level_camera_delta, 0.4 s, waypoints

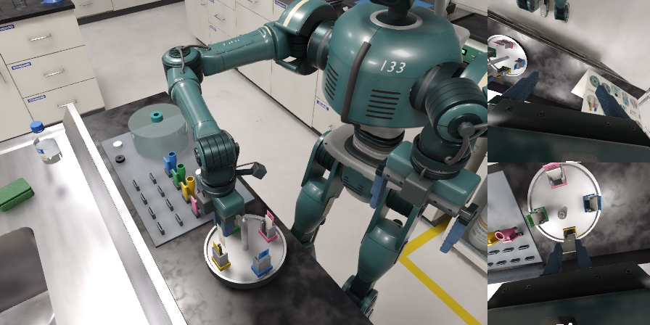R -63 645 508, 0 100 0, 56 0 -83, 25. L 248 472 374, 0 100 0, 68 0 -73, 110. Base. Camera 797, -2 67 74, 100 3 0

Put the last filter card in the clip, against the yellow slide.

R500510500500500500475 L500499500500500500500 B500500500
